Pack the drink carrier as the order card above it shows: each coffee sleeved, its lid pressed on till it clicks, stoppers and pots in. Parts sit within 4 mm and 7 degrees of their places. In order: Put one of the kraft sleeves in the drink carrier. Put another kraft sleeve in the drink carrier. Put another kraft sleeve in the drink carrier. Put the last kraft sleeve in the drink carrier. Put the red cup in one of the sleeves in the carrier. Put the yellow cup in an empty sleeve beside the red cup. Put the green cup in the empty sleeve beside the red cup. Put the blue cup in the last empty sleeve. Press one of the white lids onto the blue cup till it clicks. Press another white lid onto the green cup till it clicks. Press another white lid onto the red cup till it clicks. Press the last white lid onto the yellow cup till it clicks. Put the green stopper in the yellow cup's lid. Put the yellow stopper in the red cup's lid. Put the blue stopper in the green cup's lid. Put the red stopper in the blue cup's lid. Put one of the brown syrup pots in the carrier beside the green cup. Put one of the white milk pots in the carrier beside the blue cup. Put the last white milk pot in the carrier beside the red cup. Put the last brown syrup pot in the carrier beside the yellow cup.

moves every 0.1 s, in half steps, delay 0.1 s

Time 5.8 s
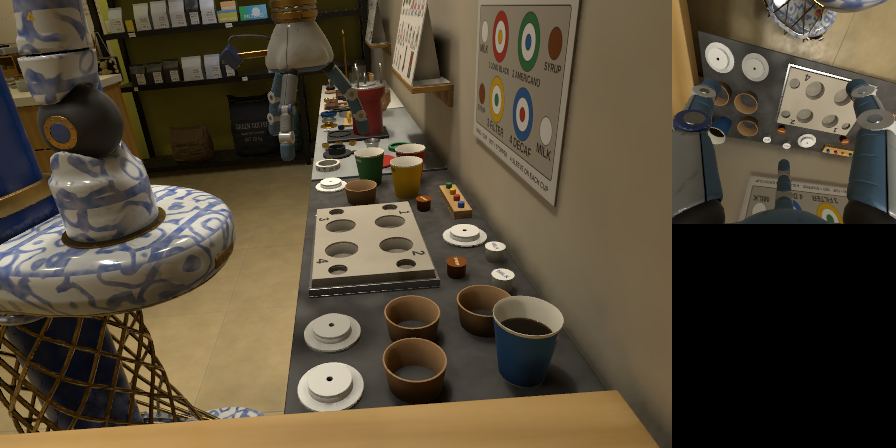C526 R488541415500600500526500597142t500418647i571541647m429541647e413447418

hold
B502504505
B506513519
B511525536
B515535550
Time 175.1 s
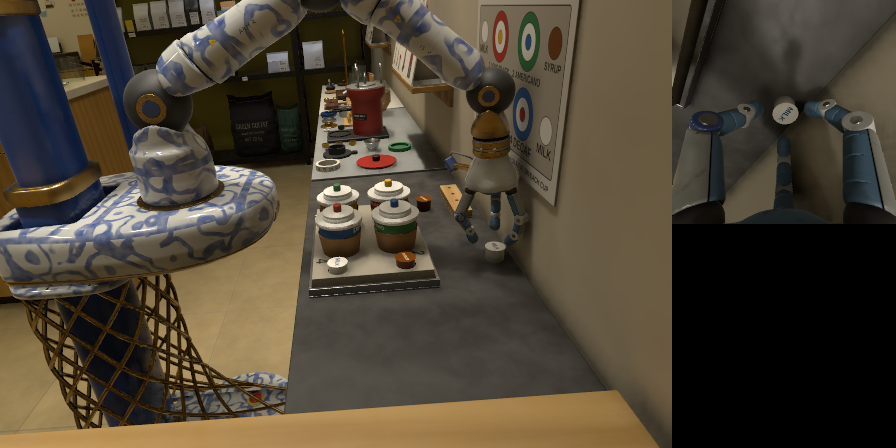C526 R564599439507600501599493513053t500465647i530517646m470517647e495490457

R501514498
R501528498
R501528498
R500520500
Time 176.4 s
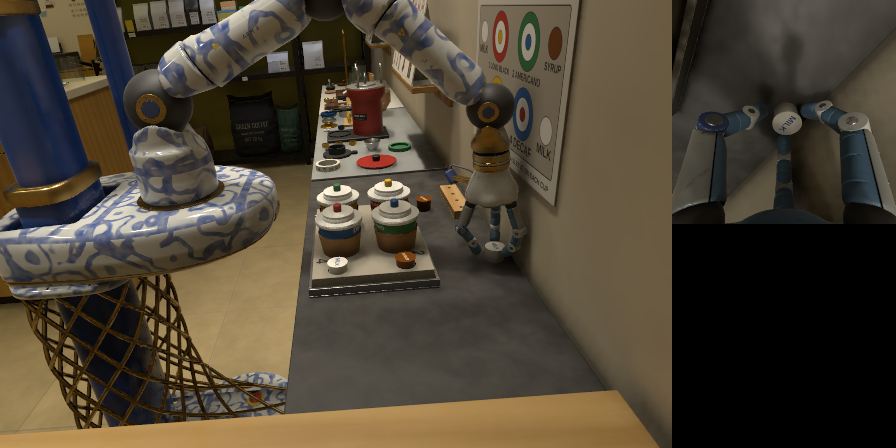C526 R564605439507600501599493513042t500471647i526515646m475514647e497494456

Rt500505500i496497500
Rt500505500i496498500m505497500
Rt500505500i500501500m500500499
Rt500505500
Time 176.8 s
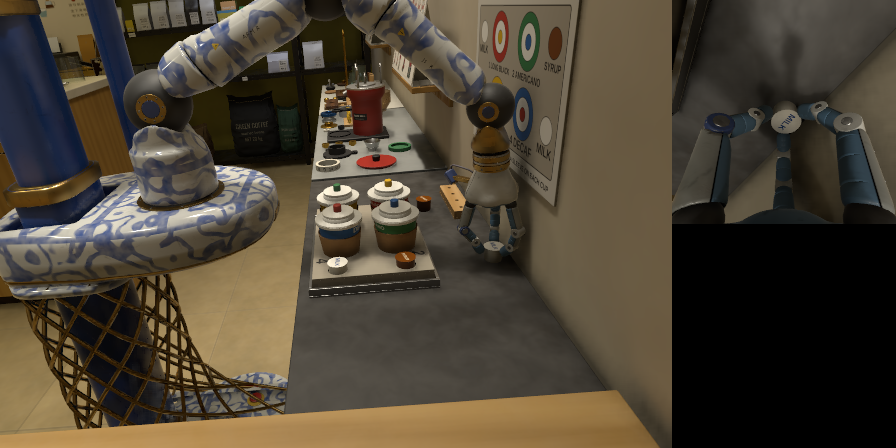C526 R564605439507600501599493513033t500477647i523513647m478512647e497494456

Rt500502499i496499499m504498498
Rt500504497i490494496m511494496
Rt500508496i485491494m516491494
Rt500510496i484491493m517492493
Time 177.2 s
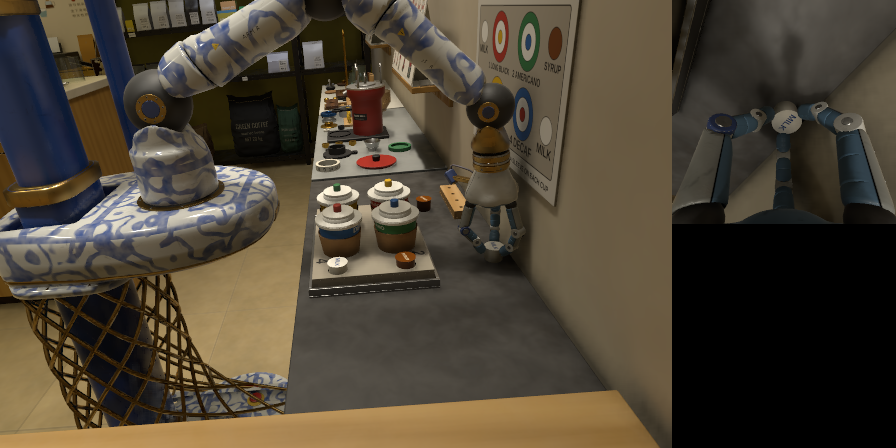C526 R564605439507600501599493513031t500479646i523512647m479511646e497494456

R497498501
R496484505e493488513
R490470511500498500500
R475456529498494499500
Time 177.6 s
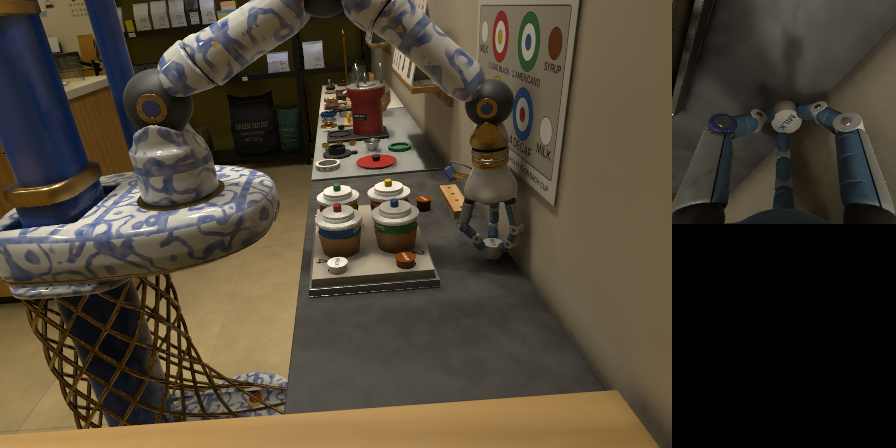C526 R563603440507600501599493513030t500480646i523512646m479511646e496492457

R461446544500492500500
R450444557500490500500
R444446561499488502500
R443446565499486502500
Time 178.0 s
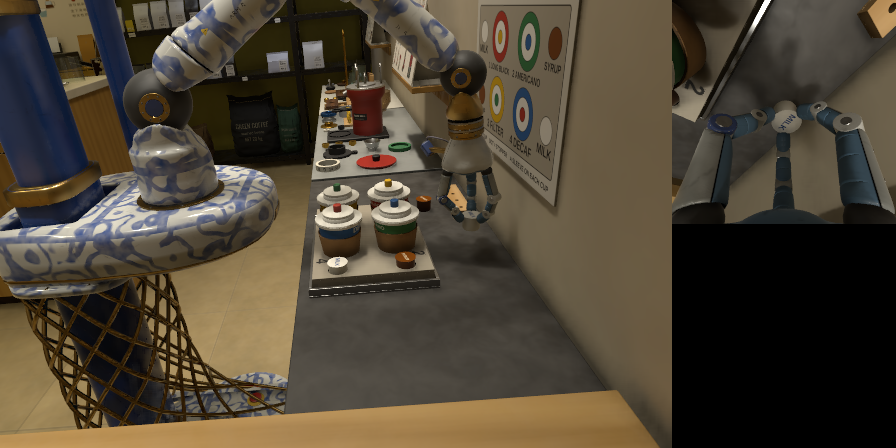C526 R554591450508600501598492520030t500480646i523512646m479511646e488480462

R443448565501484503500
R442448567501484503500
R443450565499484502500
R446454562499484502500
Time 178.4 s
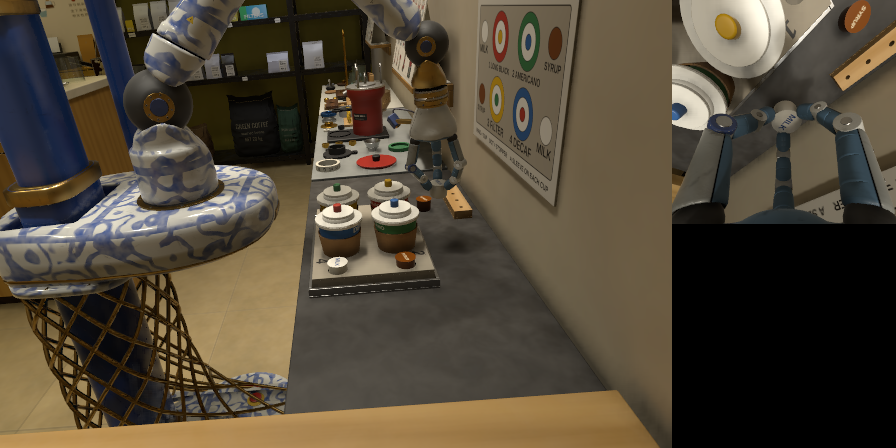C526 R541580464508600502595492531030t500480646i523512646m479511646e475468468

R447462560501484503500
R447478560501486503500i484493493m516494494
R447492560499488502500
R453506555499490502500
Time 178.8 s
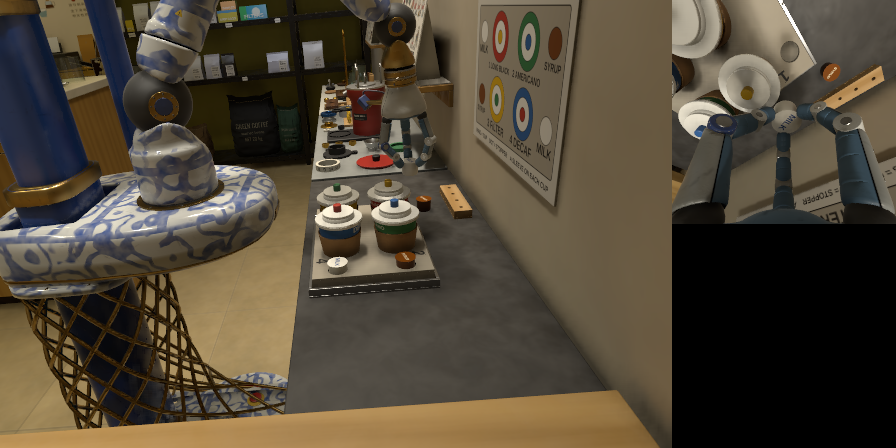C526 R529573477507600502591492542030t500480646i522512646m479511647e463460470

R461518545499490502500
R469534534
R479550524502496501500
R486568514
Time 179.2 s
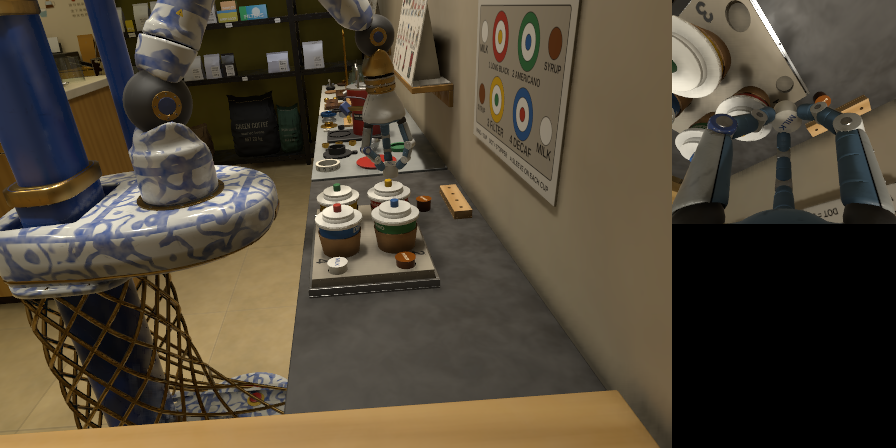C526 R521579486507600502588493547030t500480646i522512646m479512647e459459474

R494574506
R497560501
R500540500e521522514
R501518498e507512509
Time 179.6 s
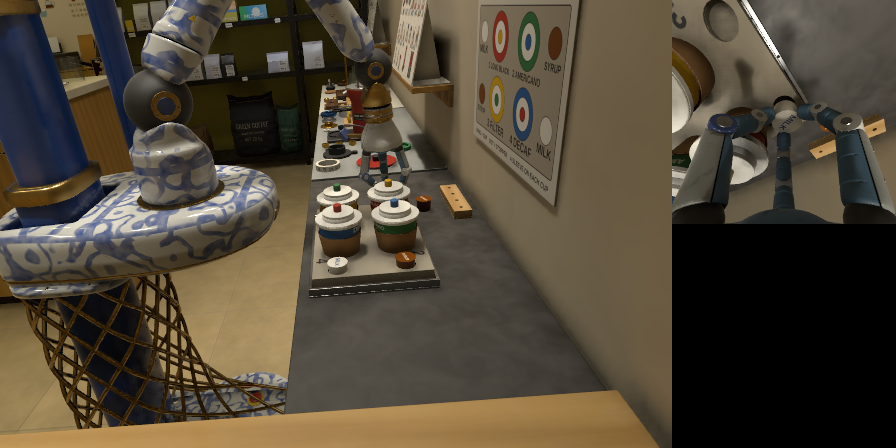C526 R520593488506600503588493548030t500480646i522512646m479512647e467465477

R500504500i484494493e501502503
Re500498500
hold
hold
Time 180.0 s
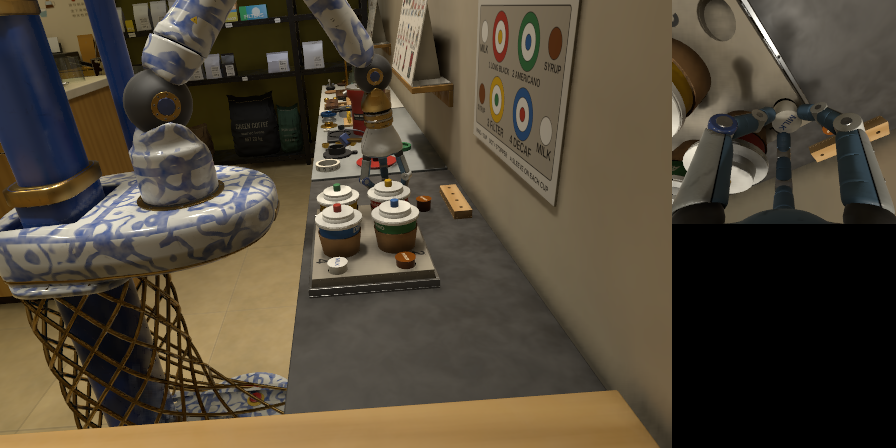C526 R520595488506600503588493548030t500481646i522513646m479512647e468466478

R500500500
R501504498
R503506499
R503508499
R503508499
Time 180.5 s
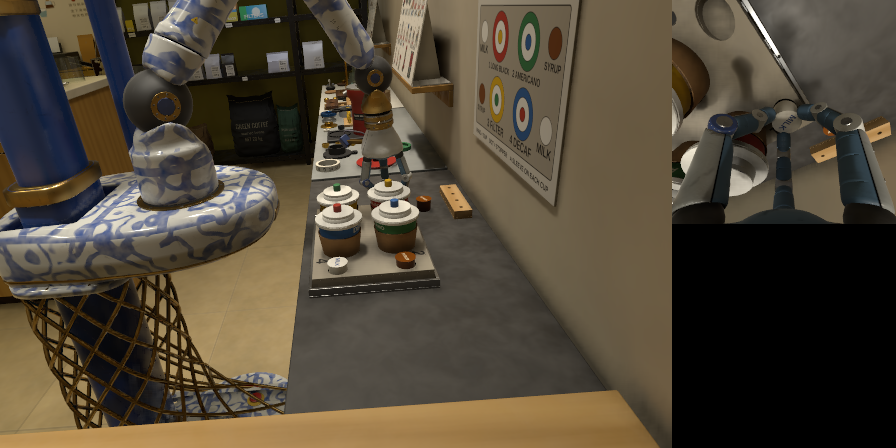C526 R520595488506600503588493548030t500481646i522513646m479512647e469467478

R501510498
R501510498
R501508498
R500508500t500508496m517494492
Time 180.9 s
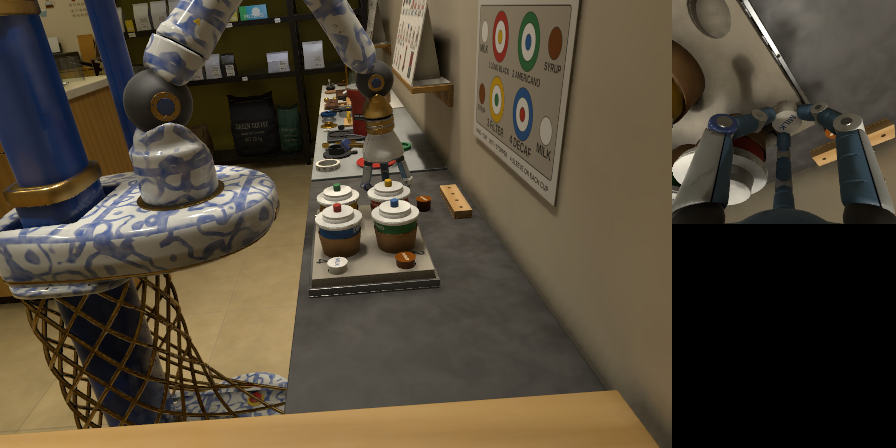C526 R520598488506600503588493548030t500481646i522513646m479512647e471468479

R500510500
R500508500
R498504499
R498502499
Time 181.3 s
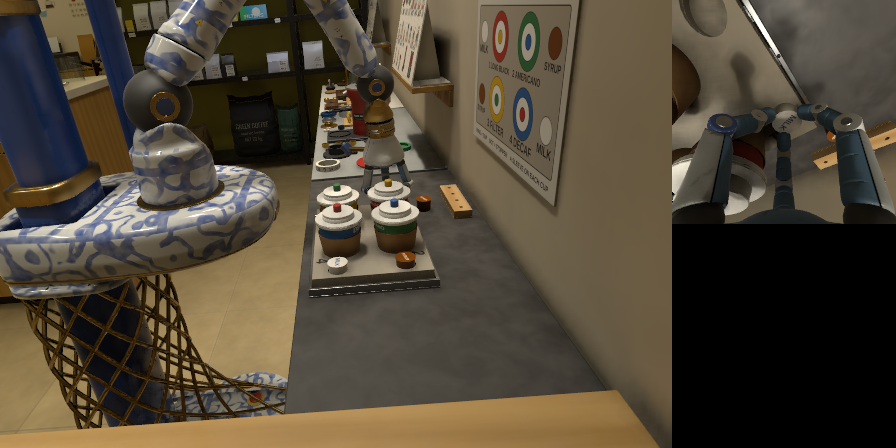C526 R520600488506600503588493548030t500481646i522513646m479512647e472469479

hold
hold
R500500500t500506497i487495495m513496495
Rt500502499i496498499m504499499
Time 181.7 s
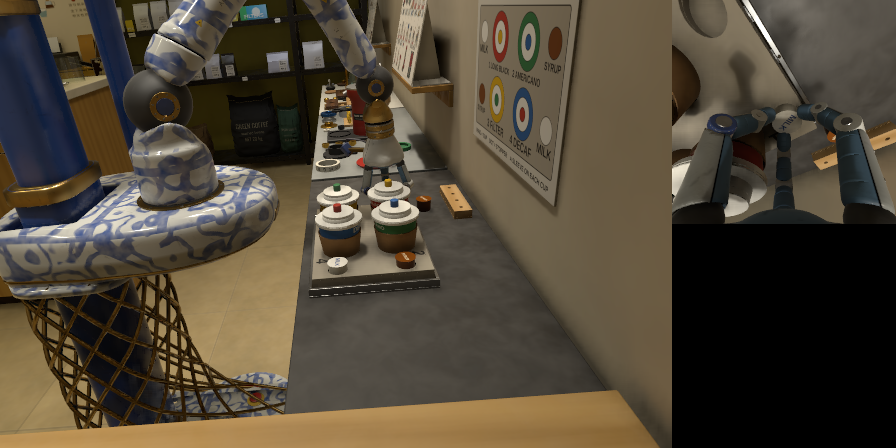C526 R520600487507600503588493548030t500481646i522513646m479512646e472469479

Rt500499500i501500500m499500500
R500498500499500502500t500499500i501501500m499501500
Rt500498500i501501500m499501500
R500496500497500501500t500498500i501501500m498501500
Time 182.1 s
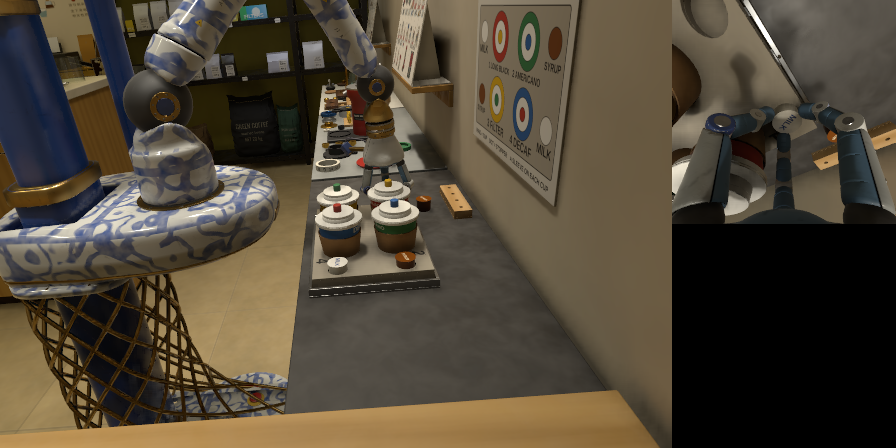C526 R520600487506600503588494548034t500479646i524514647m478513647e472469479

R500482500497500503500t500493500i505503500m496503500
R500466500t500490501i506504500m494503500
R500446500499500502500i504502500
R500430500i501501500
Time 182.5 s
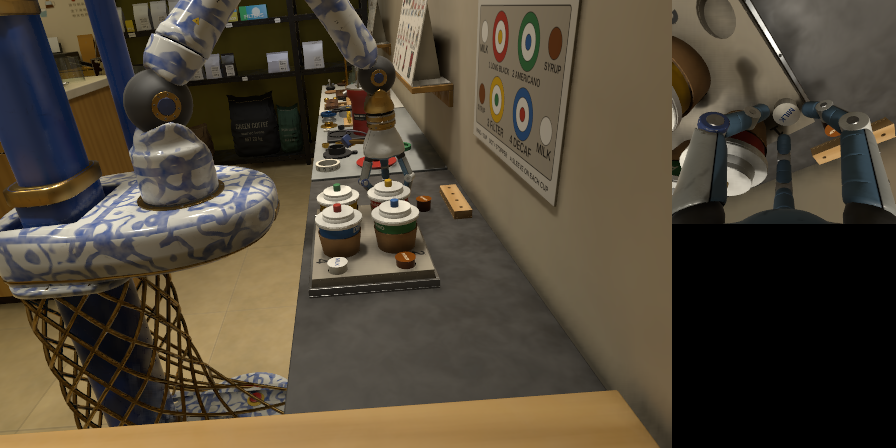C526 R520594487504600501588496548046t500471646i529516647m473515647e469468479

R502434501499500502500t500498500
R504448501499500504500
R509468505499504504500t500499500
R519488511499506502500
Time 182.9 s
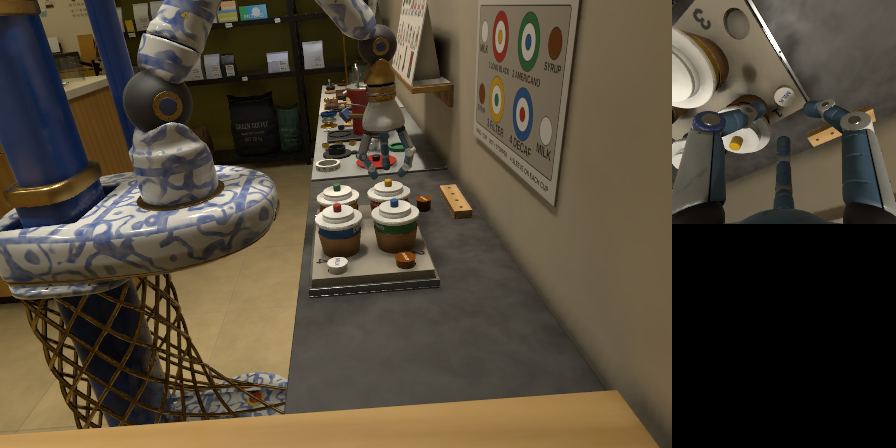C526 R521581488503600501588497548050t500468646i529517647m471516647e462462477

R533510520499512502500
R548528527499520504500
R558542533499526502500
R561552537500528500500
